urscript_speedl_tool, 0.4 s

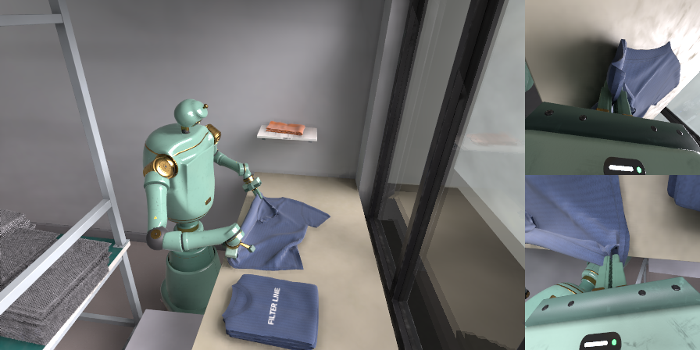R -127 973 1085, -7 87 48, -13 47 -87, 3. L -11 1045 1668, 50 84 -21, 84 -53 -11, 5. Base. Camera 1877, 0 47 88, 100 -1 0

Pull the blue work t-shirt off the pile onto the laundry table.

speedl(in_tool([0.053, 0.025, 0.034, -0.06, -0.23, 0.01]), a=5) # right
rq_move(251) # right
speedl(in_tool([0.000, 0.000, 0.000, 0.00, 0.00, 0.00]), a=5) # left
rq_move(244) # left
set_base([0.000, 0.000, 0.000])
